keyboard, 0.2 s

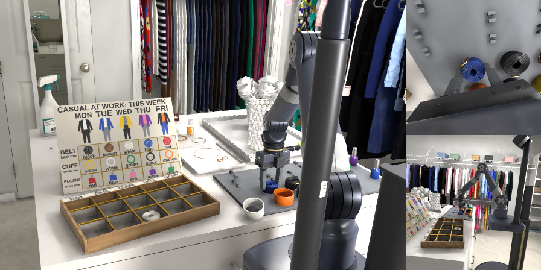R 248 644 1296, 0 100 0, 88 0 48, 53. Base. Camera 1592, 1 34 94, 100 -3 0

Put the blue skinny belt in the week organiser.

> a1 r20 x10
